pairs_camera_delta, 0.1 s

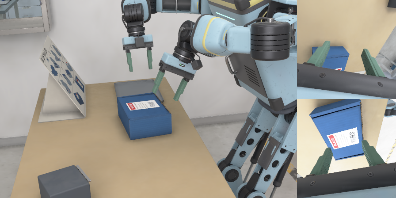R -30 -122 1638, 12 99 12, 97 -14 21, 66. L 57 -19 1376, -40 89 22, -88 -30 -36, 70. Base. Camera 1487, -5 -93 -36

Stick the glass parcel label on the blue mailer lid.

R: position x=-11 y=-22 z=+7 rotation rx=+0.0 ry=+0.0 rz=-0.1 grip=+4 | L: position x=+0 y=+1 z=-1 rotation rx=-0.1 ry=-0.1 rz=+0.0 | base forward=+0 left=+0 turn_left=+0.0
